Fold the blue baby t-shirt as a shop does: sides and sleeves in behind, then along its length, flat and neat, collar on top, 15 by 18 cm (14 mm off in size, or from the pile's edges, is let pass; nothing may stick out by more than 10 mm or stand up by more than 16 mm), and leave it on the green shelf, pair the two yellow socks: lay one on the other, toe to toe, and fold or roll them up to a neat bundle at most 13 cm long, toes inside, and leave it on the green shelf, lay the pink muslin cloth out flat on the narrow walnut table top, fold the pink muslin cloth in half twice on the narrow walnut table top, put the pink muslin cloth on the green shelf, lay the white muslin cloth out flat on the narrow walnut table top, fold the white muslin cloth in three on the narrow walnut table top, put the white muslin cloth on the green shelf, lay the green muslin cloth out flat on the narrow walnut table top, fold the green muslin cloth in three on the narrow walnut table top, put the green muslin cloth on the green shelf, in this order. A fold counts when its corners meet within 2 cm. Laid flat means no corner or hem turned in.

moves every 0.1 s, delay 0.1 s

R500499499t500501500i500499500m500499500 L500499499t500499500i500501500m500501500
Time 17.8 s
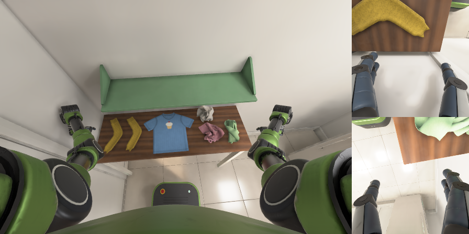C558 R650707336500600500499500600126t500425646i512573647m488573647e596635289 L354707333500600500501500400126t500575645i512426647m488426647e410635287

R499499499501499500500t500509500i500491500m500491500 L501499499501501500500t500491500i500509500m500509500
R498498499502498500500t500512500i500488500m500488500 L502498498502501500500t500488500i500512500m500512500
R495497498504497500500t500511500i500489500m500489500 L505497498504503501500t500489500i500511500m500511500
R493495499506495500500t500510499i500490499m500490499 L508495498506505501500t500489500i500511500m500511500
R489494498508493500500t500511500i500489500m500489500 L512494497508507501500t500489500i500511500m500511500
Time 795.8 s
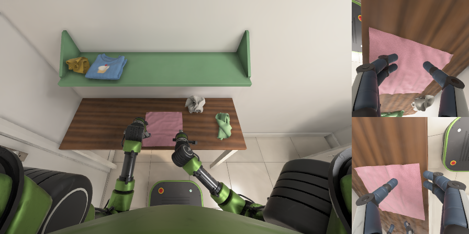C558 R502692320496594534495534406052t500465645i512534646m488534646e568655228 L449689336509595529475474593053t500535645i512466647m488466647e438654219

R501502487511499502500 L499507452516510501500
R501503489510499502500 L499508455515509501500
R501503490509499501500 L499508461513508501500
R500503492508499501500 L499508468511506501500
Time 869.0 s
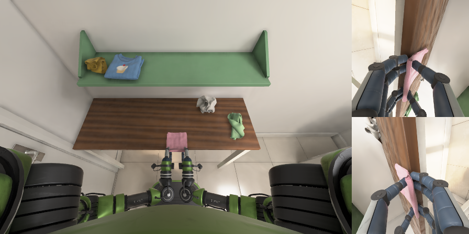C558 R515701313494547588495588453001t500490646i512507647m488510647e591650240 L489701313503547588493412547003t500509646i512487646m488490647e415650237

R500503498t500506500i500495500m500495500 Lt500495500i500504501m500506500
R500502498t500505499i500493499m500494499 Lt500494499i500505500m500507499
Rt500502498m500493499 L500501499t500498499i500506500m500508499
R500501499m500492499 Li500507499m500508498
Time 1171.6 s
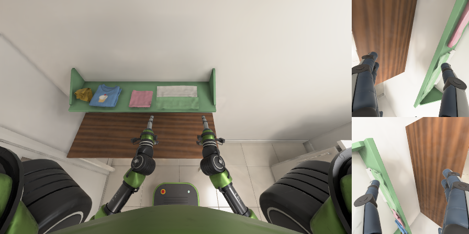C558 R537664330496572569491569428126t500425645i512574647m488574647e580642204 L470664331505572569492431572126t500575646i512426647m488425647e420643208

hold
hold
hold
hold
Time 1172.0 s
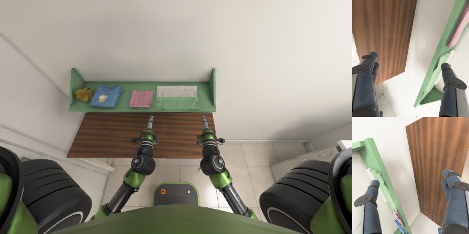C558 R537664330496572569491569428126t500425645i512574647m488574647e580642204 L470664331505572570492431572126t500575646i512426647m488425647e420643209

hold
hold
hold
hold
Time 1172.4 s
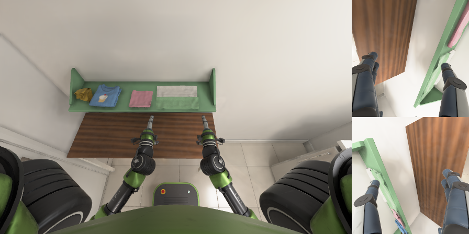C558 R537664330496572569491569428126t500425645i512574647m488574647e580642204 L470664331505572570492431572126t500575646i512426647m488425647e420643209

done
